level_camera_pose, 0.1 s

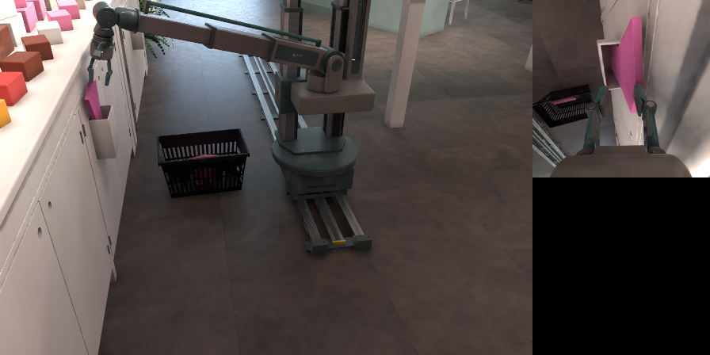R -587 598 1559, -26 97 -4, -95 -26 -15, 40. Base. Camera 1383, 0 54 84, 100 0 0
R353649640474597496405474485040 B500500500

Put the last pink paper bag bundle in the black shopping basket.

R357650640475597496405474485040
